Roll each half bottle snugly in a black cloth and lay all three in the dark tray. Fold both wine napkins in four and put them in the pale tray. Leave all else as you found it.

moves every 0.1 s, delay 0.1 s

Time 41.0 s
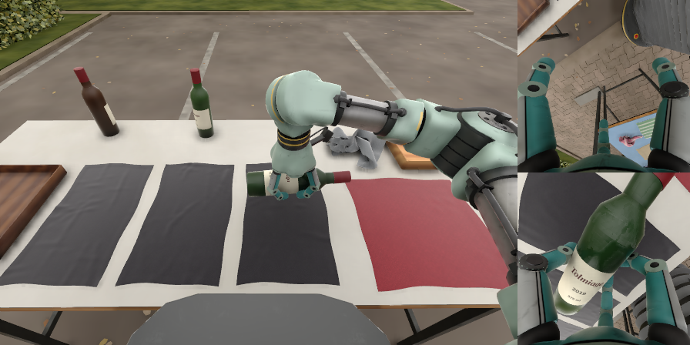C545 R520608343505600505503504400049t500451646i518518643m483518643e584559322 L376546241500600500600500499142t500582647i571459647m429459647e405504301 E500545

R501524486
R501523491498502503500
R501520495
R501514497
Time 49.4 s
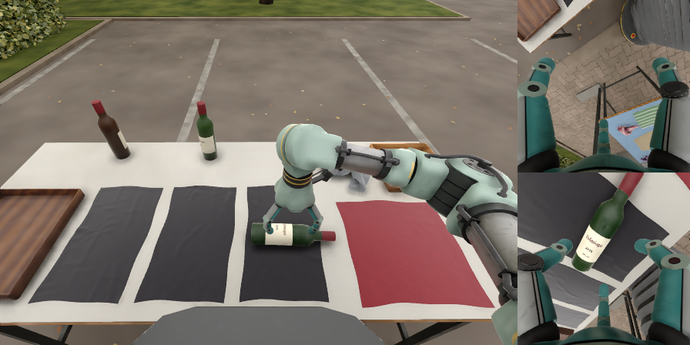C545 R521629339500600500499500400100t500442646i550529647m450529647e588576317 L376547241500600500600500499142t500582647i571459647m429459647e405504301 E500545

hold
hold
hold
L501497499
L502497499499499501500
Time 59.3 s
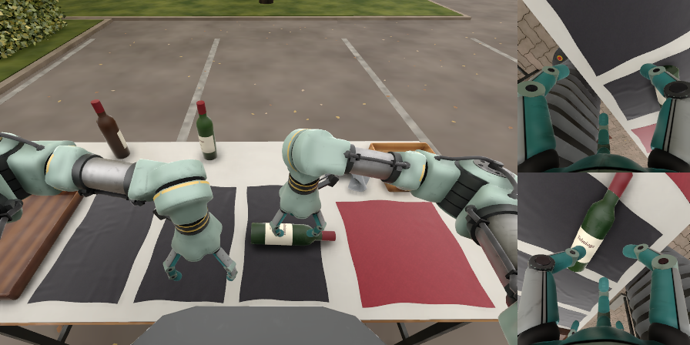C545 R524628334500600501499501400056t500465647i532518647m468519647e593575315 L474626311500600500500500600106t500564647i552470647m448470647e405562316 E500545

R508502485t500503500i498499500m502499500 L510505498t500492500i490506500m510506500
R508502485t500505499i494496498m506496498 L510505498t500492500i490506500m510506500
R508502485t500512496i485491495m514492495 L510505498t500492500i490506500m510506500
R508503485t500502499i497498499m503498499 L510506498t500492500i490506500m510506500
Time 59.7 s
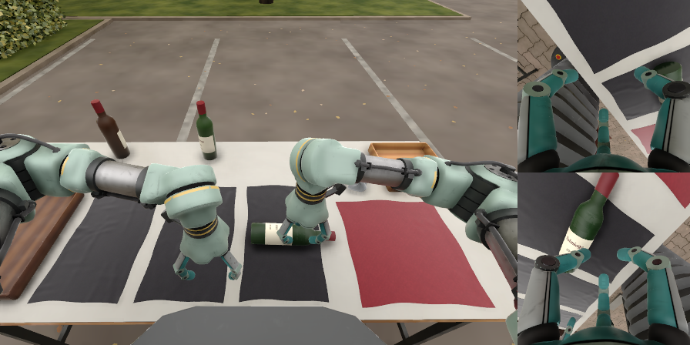C545 R527630329500600501499501400041t500472646i525514646m475515646e596576313 L477628311500600500500500600083t500555647i540477647m459476647e408564318 E500545

R507504485t500496501i504502502m497502502 L510506498t500492500i489506500m511506500
R507504486 L511506498t500490500i490506500m510506500
R506504486t500496502i505503502 L511506498t500488500i495503500m505503500
R506503487 L510506498t500488500i496502500m504502500
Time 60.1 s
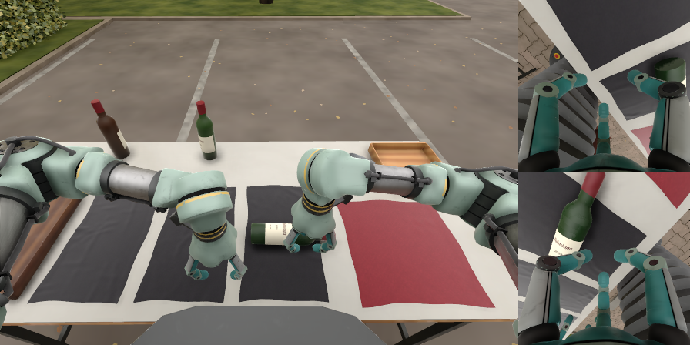C545 R530631324500600500499500400041t500471646i525514646m475514646e599577311 L481631310500600500500500600058t500544647i529483647m471483647e413567319 E500545

R505504487 L510507498t500491500i499501500
R505504487 L511507498t500494498i491506497m510506497
R505506486 L512507498t500496500i499500500m501501500
R505506485e505510493 L513508498t500494499i494503498m506503498
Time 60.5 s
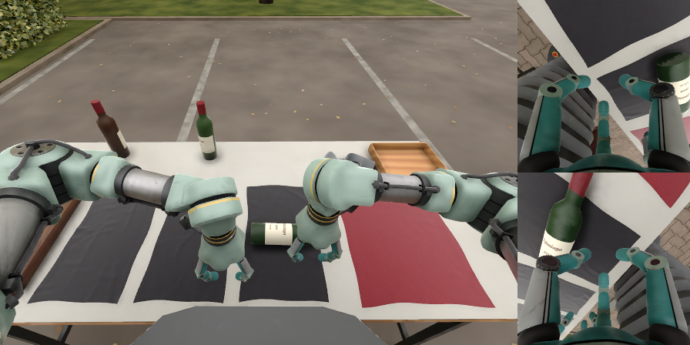C545 R532633319500600501499501400043t500470647i526515646m475515647e602579309 L485634310500600500500500600041t500533646i524487646m477487646e417569320 E500545

R505507485 L514508497t500498501i503498501m496498501
R505508485 L515509497
R505510485 L515509498i504498501
R504510486500499499500 L515510498
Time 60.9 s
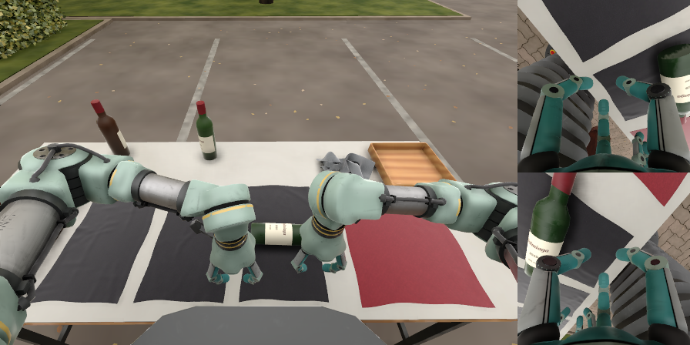C545 R534637314500600500499500400043t500470647i526515646m475515647e604582306 L490637310500600500500500600042t500530647i525486646m475486646e422572322 E500545

R503511487 L514510498
R503511488 L512511498
R503512489 L510511498
R502512491 L508511498
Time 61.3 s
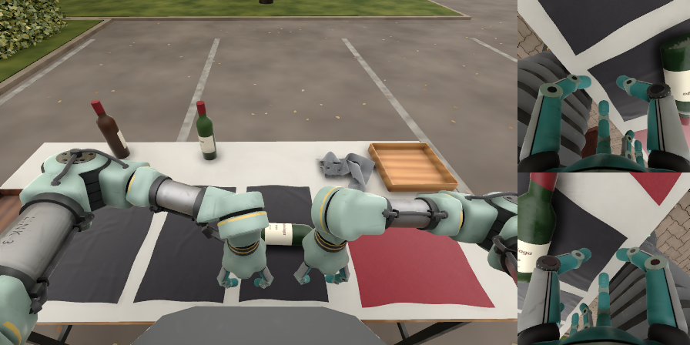C545 R535641310501600500500500400043t500470647i526515646m475515647e605586304 L495641309500600500500500600044t500530647i526485647m474485647e427576322 E500545

R501512494 L505511498
R500512496 L502512499
R500513498 L501513499
R499513499 L500514499
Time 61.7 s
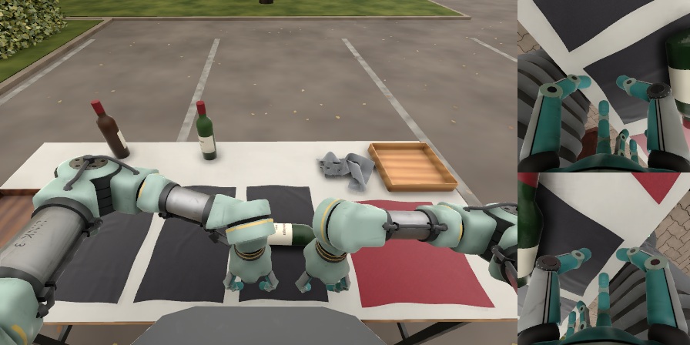C545 R536646308501600500500500400043t500470647i526515646m475515647e605590302 L497646309500600500500500600044t500530647i526485647m474485647e429579321 E500545

R499514499 L500514499
R499514499 L499515499
R500514499 L499514499
R500512499 L499512499
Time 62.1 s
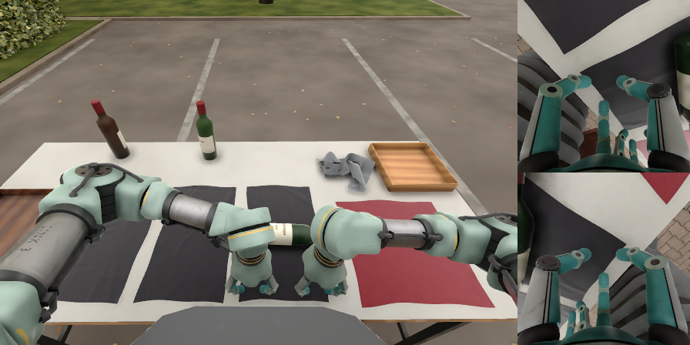C545 R536652308501600500500500400043t500470647i526515646m475515647e605594299 L497652309500600500500500600044t500530647i526485647m474485647e429583320 E500545

R499509499e500511493 L499508499
R499506499 L499506499
hold
hold
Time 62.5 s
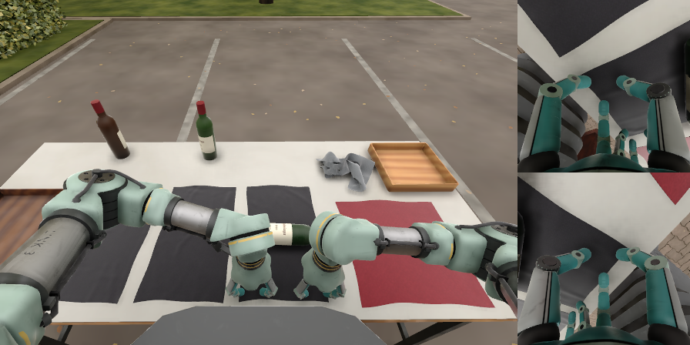C545 R536655308501600500500500400043t500470647i526515646m475515647e605597297 L497655309500600500500500600044t500530647i526485647m474485647e429585319 E500545

L500499499
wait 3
L499499499
R498499499
hold
hold
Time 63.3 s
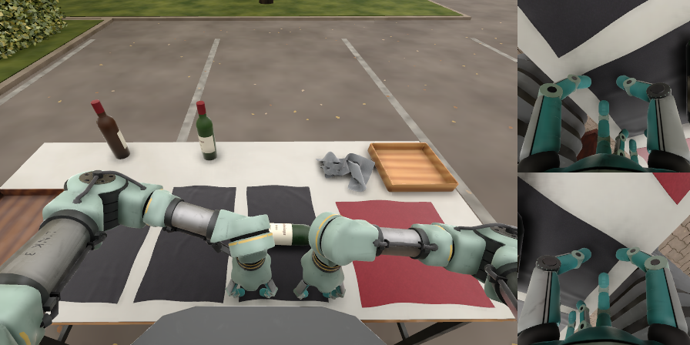C545 R536656308500600500500500400043t500470647i526515646m475515647e604597298 L497656309500600500500500600044t500530647i526485647m474485647e429585319 E500545

hold
L499499499
R500501499 L499501499
R500504499 L499503499
R500506499 L499505499
R499506499 L499506499
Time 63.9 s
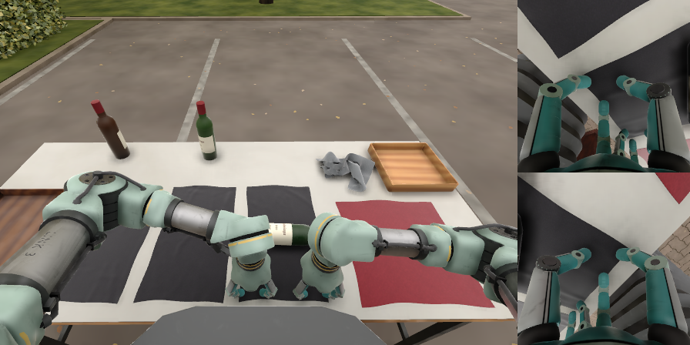C545 R536657308501600500500500400043t500470647i526515646m475515647e604598297 L497656309500600500500500600044t500530647i526485647m474485647e429585319 E500545

R499504499 L499505499
R499503499 L500503499
R500502499 L500502499
Rm499501500
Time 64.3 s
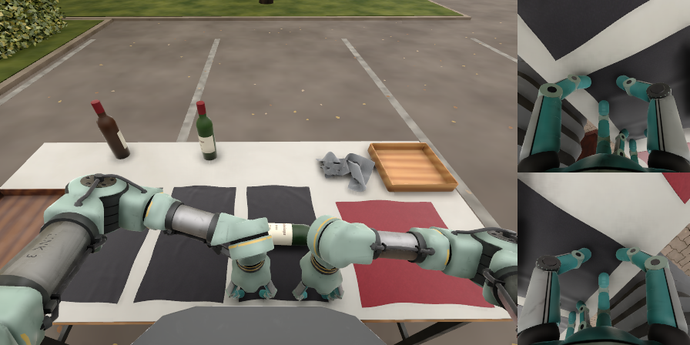C545 R536658308500600500500500400043t500470647i526515646m475515646e604599297 L497658309500600500500500600044t500530647i526485646m474485646e429586319 E500545

hold
Rm498501501
L499501499t500500499
Ri501501501
hold
R500501499
Lt500500501
Rm498501501 Lm499499501
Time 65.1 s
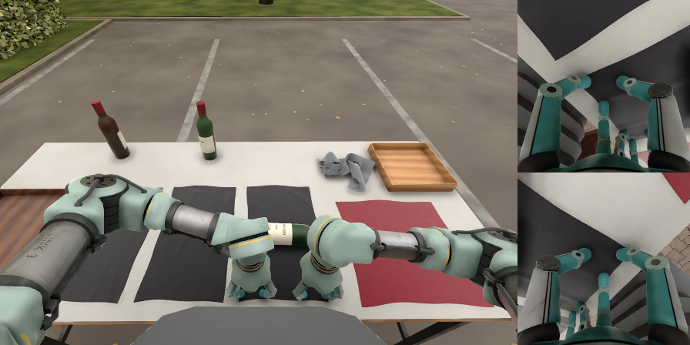C545 R536658309500600500500500400044t500470647i526515646m474515646e604599297 L497658310500600500500500600044t500530647i526485646m474485646e429586319 E500545

hold
R499501498m497500501 Li500500501
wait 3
R500501499t500503499i497498499m502498499 Lt500497499i497502499m503502499
R499501500t500509497i490495497m509495497 L500501500t500493498i492505497m508505497
R499501501t500515494i482490492m518490492 L500501501t500486495i483510493m517510493
R499501501t500521491i475485486m526485486 L500501501t500480491i476514487m525514487
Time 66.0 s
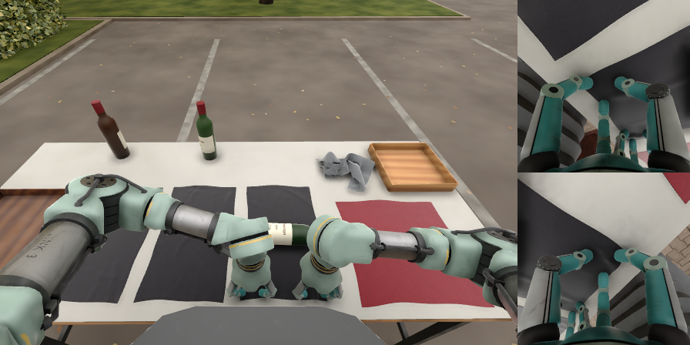C545 R536659309501600500500500400026t500478644i518510644m482510644e604599297 L497658310500600500500500600028t500523645i519489644m481489644e429586319 E500545

R499500501t500518492i478487487m523487487 L500500501t500480491i477513486m524514486
R499499501t500512496i486492493m514492493 L501500501t500487495i486508492m514508492
R499500501t500509497 Lt500511508i512492510m487492510
R499501502t500508497i490496496m510497496 L500500501t500510506i508494507m492494507
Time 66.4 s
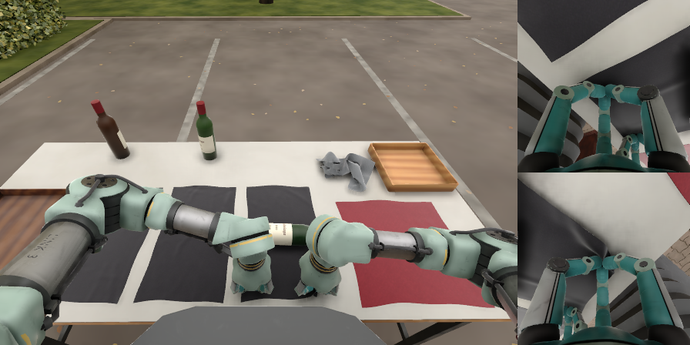C545 R535659309500600500500500400001t500490641i508503639m493502639e604599296 L497659310500600500500500600001t500510641i507497639m493497639e429587319 E500545

R499502502t500509496i487495494m512496494 L500500502t500509505i510493507m490493507
R498502502t500507499i490496498m509497498 L500502502t500506503i505497503
R498502502t500505499i492497498m508498498 L500502502t500503503i503498503m497498503
R499503502t500500501i497500502m502501502 L500502503t500502502i504498502m496498502
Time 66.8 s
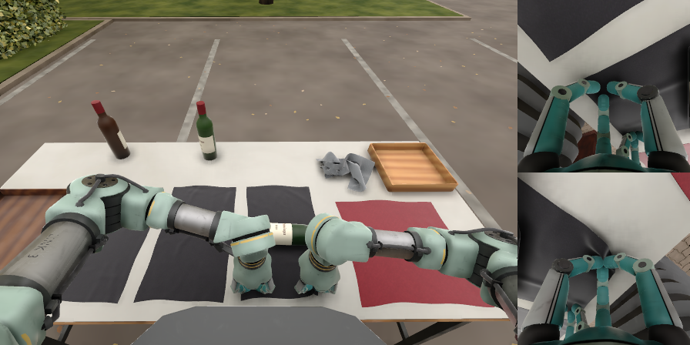C545 R535659311500600501500501400001t500492643i508504642m493503641e603599297 L498659312500600500500500600014t500514644i513492645m487492645e430586319 E500545

R499503502t500499503i504503504m496504504 Lt500495499i495503498m504503498
R499502502t500502501i500501501m500501501 L500502504t500488494i486509491m514509491
R499502502t500507497i493496496m508496495 Lt500481490i477514484m523514484
R499502502t500514492i484489489m517491488 L500500502t500484491
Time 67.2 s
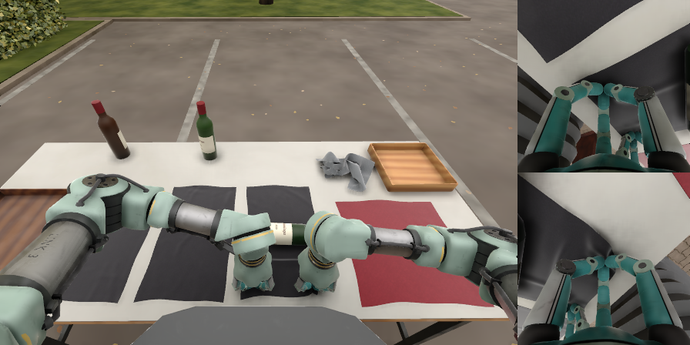C545 R535659312500600500500500400001t500494643i508507643m492504643e603599298 L498659313500600500500500600000t500507642i506497641m494497641e430586319 E500545

Rt500516491i481487486m520489485 L500500501
R499501501t500516491i480487486 L500500501
R499501501m520488485 L500500502t500505505i505497506m495497506
R499501502t500515490 L501500502t500505505
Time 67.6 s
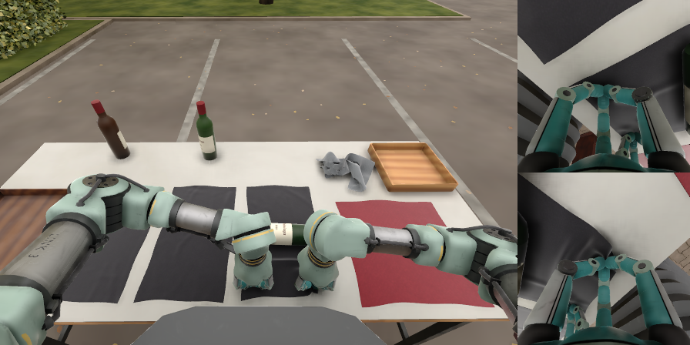C545 R535659312501600500500500400000t500495643i507506642m493505643e603599298 L498659313500600500500500600000t500506642i506496642m494496642e430586319 E500545

Ri481487485 Lt500504505i504499505m496499505
Rt500516490 L500502501t500501503i501501503m499501503
Lt500499502i500501502m500501502
R499501499 L499502500t500498502i499502502m501502502
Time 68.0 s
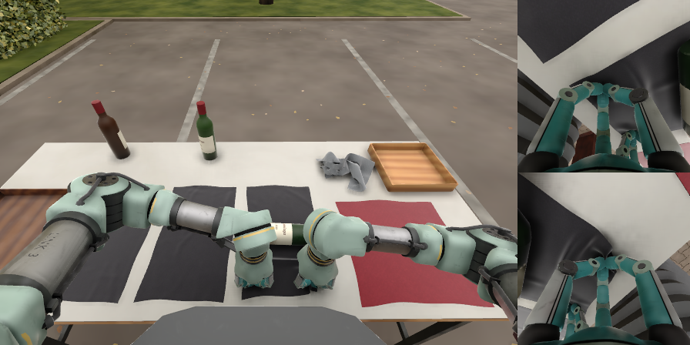C545 R535659313501600501500501400000t500496643i507506642m493502642e603599298 L499658314500600500500500600000t500506646i507495646m493495646e430586320 E500545

Lt500497501i498502501m502503501
R499502499m521490485 L499502500t500496500i497503500m503503500
Lt500495500i496504500m504504500
Li495504499m505505499
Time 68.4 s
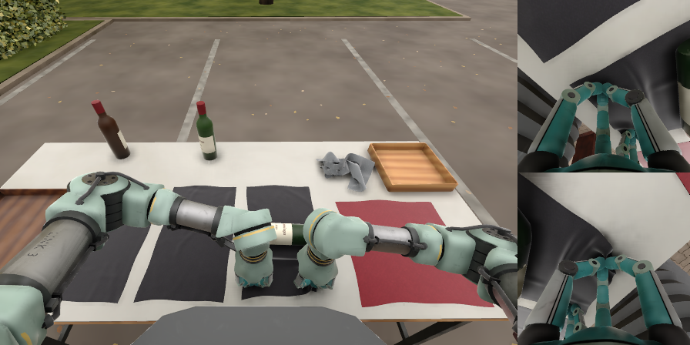C545 R535659313501600501500501400000t500496643i506506642m492502643e603599298 L499658314500600500500500600000t500505648i507495648m494494648e430585320 E500545

Ri481486486 Li494505499
Lt500493496i493506495m507506495
Lt500483490i481512487m518513487
Ri481486485m522490484 Lt500475483i472518476m528518476
Lt500473481i469520473m531520473
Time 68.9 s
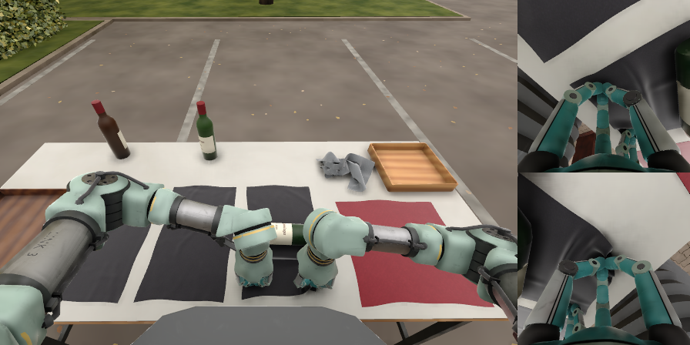C545 R535659313501600501500501400000t500496643i506506642m492502643e603599298 L499658314500600500500500600000t500504648i505495648m495495648e430585320 E500545

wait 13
R499501498 L499502499
R499500498 L499500499
R500498498499500501500 L499497499
R500496498 L499495499500501500500
R501494498 L499494498
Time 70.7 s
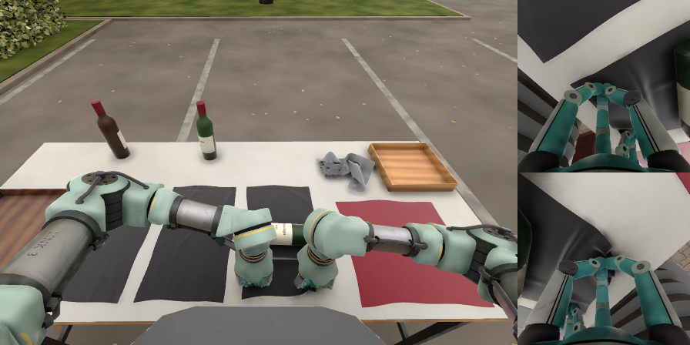C545 R535659313500600500499500400000t500496643i505506642m492501643e603599297 L498657314500600500501500600000t500503648i505495648m495495648e430585319 E500545

R501493499 L499494498t500474483i470519474m530520474
R501493499 L499495498t500488490i482512484m517513484
R501494499 L500497499t500514499i508497497m491498497
R502494499t500517489 L501499497t500533500i522489499m477489499
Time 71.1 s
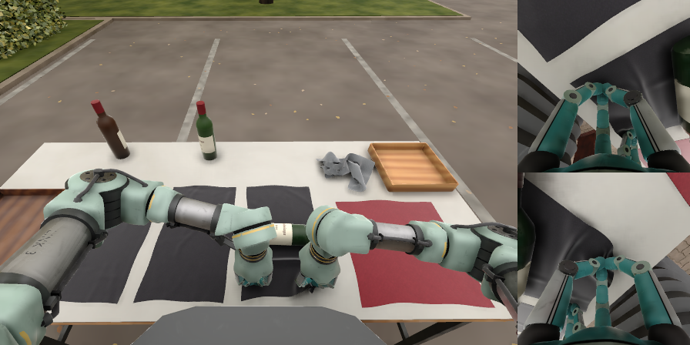C545 R535657313499600500500500400000t500495644i505506642m491501643e604597298 L498656314500600500501500600000t500507647i506496646m494496646e430584320 E500545

R503494500 L503500496t500533501i527485501m473485501
L503500495t500522500i523487502m477487502
R501496500 L502500496t500509498
L501500497t500502499
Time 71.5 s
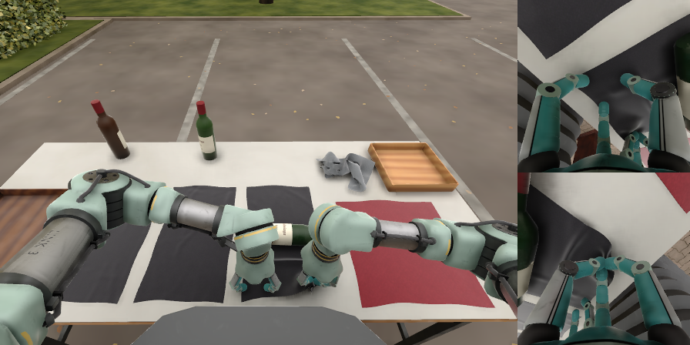C545 R536655313500600500500500400000t500496644i505506642m491501643e605596298 L499656312500600500501500600058t500538647i532482647m468482647e431585320 E500545

hold
hold
R500499499
hold
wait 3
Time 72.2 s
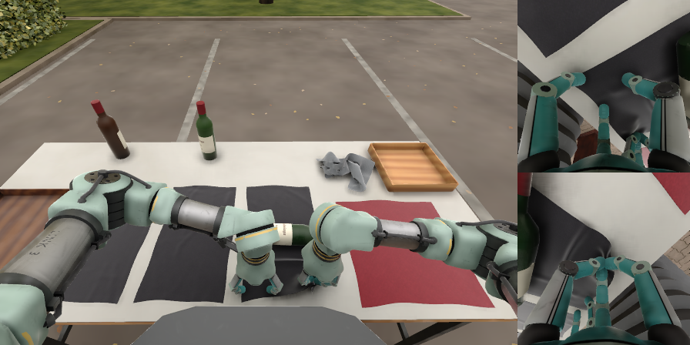C545 R536655313500600500500500400000t500496644i505506642m491501643e605596298 L500656312500600500501500600062t500539647i534481647m466481647e431585320 E500545

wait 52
L499502498
L499504497
L499506496
L499505497
L500504498
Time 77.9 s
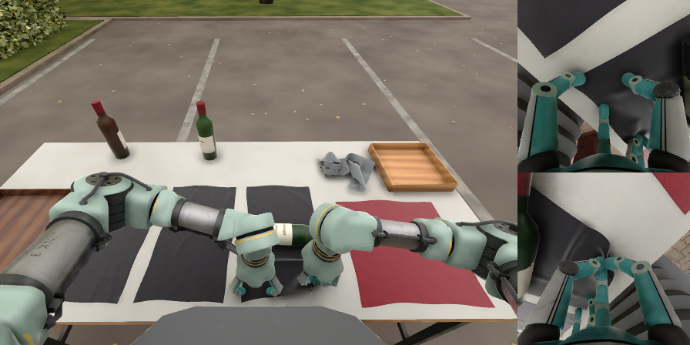C545 R536655313500600500500500400000t500496644i505506642m491501643e605596298 L500658312500600500501500600061t500539647i534481647m466481647e431586319 E500545

Lm500499500
hold
L499502499i499499500
Li499498500m500498500
Lt500499500i498499500m501500500
Lt500495499i493503499m507503499
Lt500490498i488507497m512507497
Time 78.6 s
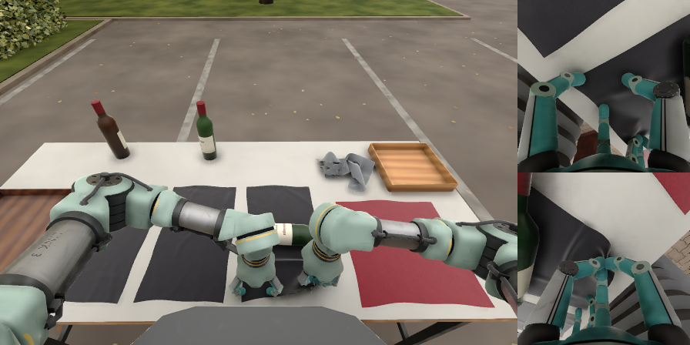C545 R536655313500600500500500400000t500496644i505506642m491501643e605596298 L500658312500600500501500600061t500538646i534481646m467481646e431586319 E500545

L499501499t500489497i486508496m514508496
L499501499t500489498i488507497m512507497
L499501499t500494499i495503499m506503499
L499501499t500498501i500500502m500500502
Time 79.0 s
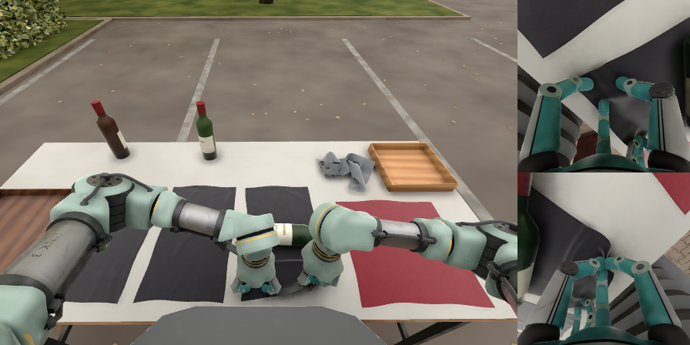C545 R536655313500600500500500400000t500496644i505506642m491501643e605596298 L500659312500600500501500600031t500527644i520489643m481489643e431586319 E500545

Li503498502
Lt500501501i503498502m497498502
L499502498t500501502
Lt500501501m497499501
Lt500503502i504498502m495498502
Lt500506502i507496502m493496502
L499502499t500508502i508496502m491495502
L499502499t500509502i509495502m491495502
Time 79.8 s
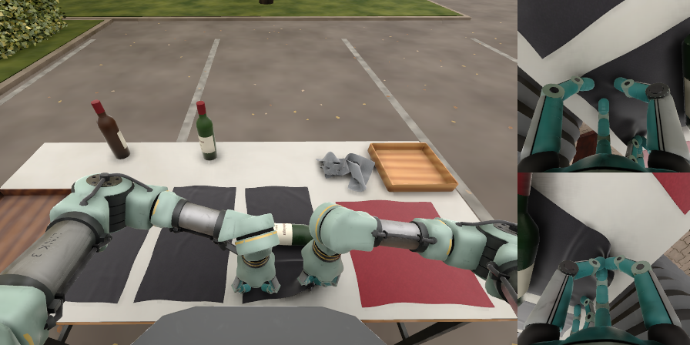C545 R536655313500600500500500400000t500496644i505506642m491501643e605596298 L500658312500600501501499600036t500527645i522487645m478487645e431586319 E500545

Lt500509501i509495502m491495502
Lt500508501i508495502m491495502
L499502499t500508501i508496502m491495502
Lt500505501i506497502m493496502
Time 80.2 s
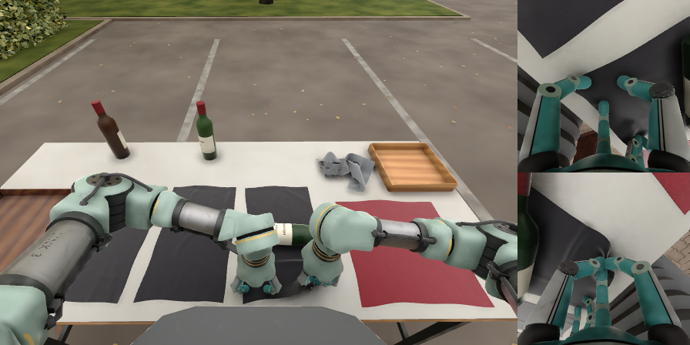C545 R536655313500600500500500400000t500496644i505506642m491501643e605596298 L500658312500600500501500600046t500533646i526485645m474485646e431586319 E500545

Lt500498500i499501500m502501500
L499502499t500492499i492505498m509505498
Ri482487485m524491483 Lt500486496i485509494m516509494
Lt500483494i480512491m521512491
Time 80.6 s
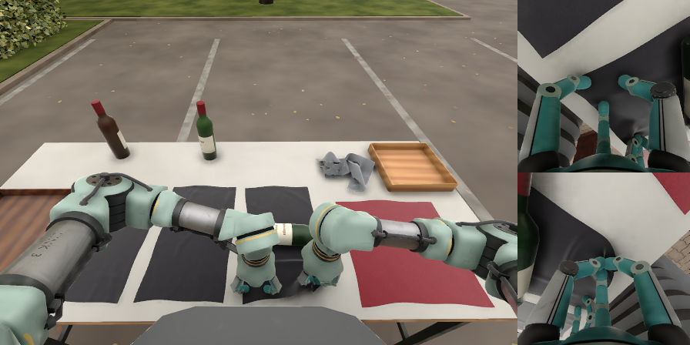C545 R536655313500600500500500400000t500496644i504505642m491501643e605596298 L500658312500600500501500600039t500530645i523487645m477487645e431586319 E500545

Lt500487496i486508494m514508494
L499499499t500508504i512493506m488493506
L499499499t500514506i518490508m481490508
hold
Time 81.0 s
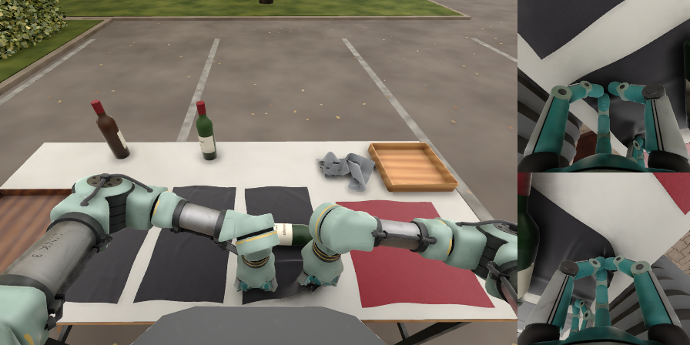C545 R536655313500600500500500400000t500496644i504505642m491501643e605596298 L500659312500600500501500600019t500520643i515492643m486492643e431586319 E500545

Lt500510503i509495503m490494503
Lt500509502i507495502m492495502
Lt500510502i507495502m492495502
Lt500510503i508495503m492495503
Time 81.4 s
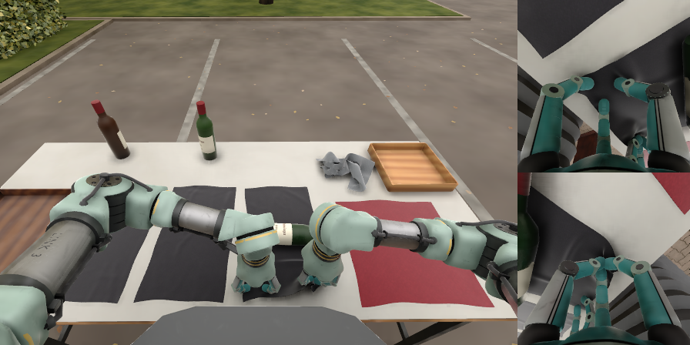C545 R536655313500600500500500400000t500496644i504505642m491501643e605596298 L500658312500600500501500600038t500527645i523487645m477487645e431586320 E500545

L499502499
Li507496503m493495503
Lt500507502i507496502
Lm493495502
Li507496502
Li507496502
Li508496502
Lm492495502
Lt500506502
Li508495503
hold
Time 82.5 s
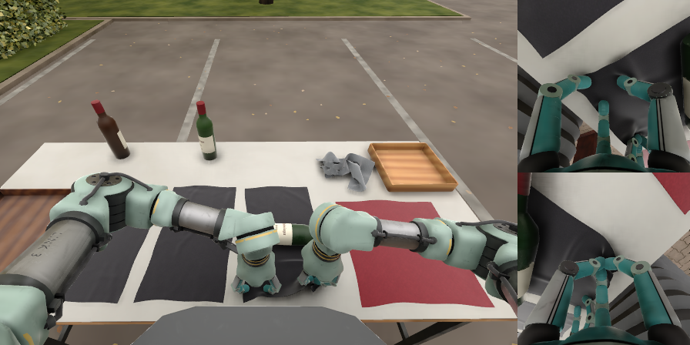C545 R536655313500600500500500400000t500496644i504505642m491501643e605596298 L500658312500600500501500600045t500531647i526485646m473485647e431586320 E500545

hold
Lt500505501
Li507495502
Lt500504501
hold
Lm495497502
Lm495498501
Lt500503500
hold
Lm496498501
Lt500501500
hold
Lm497499501
Lt500499500
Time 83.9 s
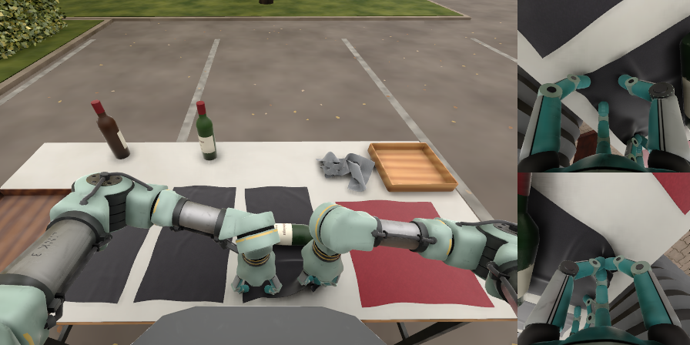C545 R536655313500600500500500400000t500496644i504505642m491501643e605596298 L500658312500600500501500600048t500532647i528484646m473484647e431586320 E500545

Li507496501m497500501
Lt500498500
Lm498500501
Li505497502
Lt500499500i505498502m498501501
hold
Li504498502
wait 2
Li503498502
Lm499501501
hold
Lt500496500i499500501m502502500
L499503500t500495500i496502500m505503500
L499502500t500495500i495503500m505503500
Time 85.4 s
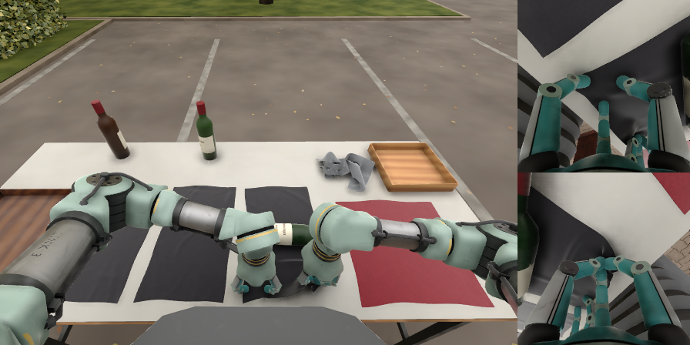C545 R536655313500600500500500400000t500496644i504505642m491501643e605596298 L500658312500600500501500600044t500528647i527485647m473485647e431586320 E500545

L500501501t500495500m505502500
L500501501t500495500i493504500m505502500
L500501501t500495500i496502500m505503500
L500501501t500495500i493504500m504503500
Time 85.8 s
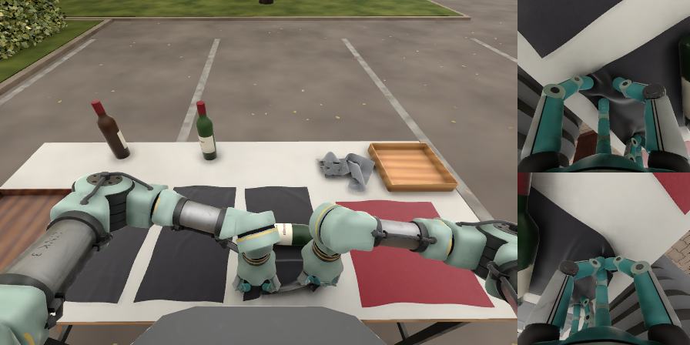C545 R536655313500600500500500400000t500496644i504505642m491501643e605596298 L500658313500600500501500600031t500523647i521488647m480488647e432586320 E500545

L500501501t500495500i496502500m504503500
L500501501t500495500i494504500m504503500
L500501501t500495500m505503500
L500502500t500494500i496502500m505503500
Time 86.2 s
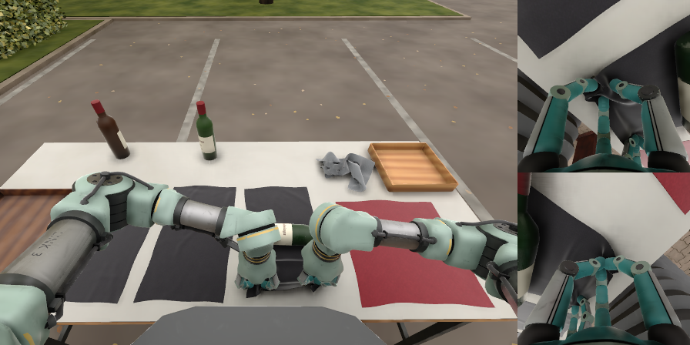C545 R536655313500600500500500400000t500496644i504505642m491501643e605596298 L500658314500600500501500600020t500518647i515491646m484491647e432586320 E500545

L500501500t500494500i496502500m505503500
L500501500t500494500i496502500m505503500
L500502500t500494500i496502500m505503500
Lt500494499i496503500m506503499
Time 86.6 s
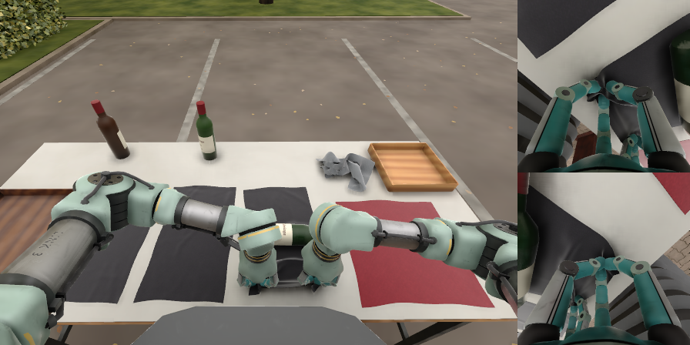C545 R536655313500600500500500400000t500496644i504505642m491500643e605596298 L501658314500600500501500600009t500512647i511494647m488494647e432585320 E500545

L499501499t500494499i496503500m506503499
Lt500499499i495503499m506503499
Li495503499m502501499
Li494504499
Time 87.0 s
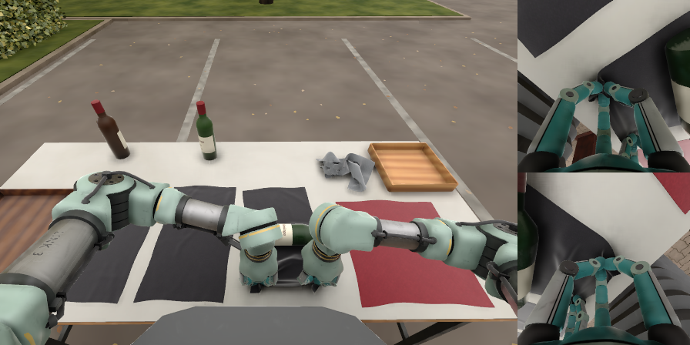C545 R536655313500600500500500400000t500496644i504505642m491500643e605596298 L501658314500600500501500600004t500510648i508495647m491495648e432585320 E500545

Lt500498499i498501499m504501499
Lt500489495i489507493m514507493
Lt500481489i479512483m525513483
Lt500475484i472517475m531516474
Lm531516475
L498501499
